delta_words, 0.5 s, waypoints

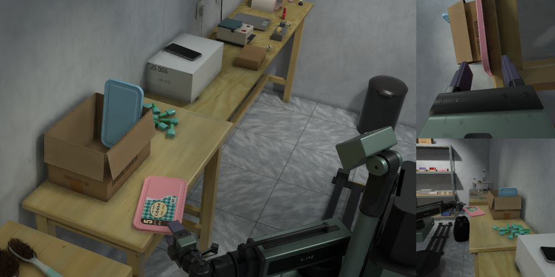R -9 1229 1253, -47 0 88, 0 100 0, 59. Camera 1238, 5 57 82, 100 -8 0

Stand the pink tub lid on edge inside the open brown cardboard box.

R left 17 away 29 tipaway 0 close 50
